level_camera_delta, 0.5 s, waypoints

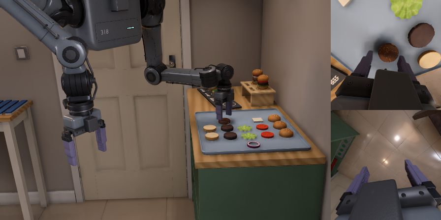R -244 414 864, 0 100 0, -64 0 -77, 94. L 246 559 1506, 0 100 1, -69 1 -72, 66. Base. Camera 1460, -2 33 95, 100 6 0

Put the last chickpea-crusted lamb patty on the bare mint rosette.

R500500500 L500502494500501500497 B500500500
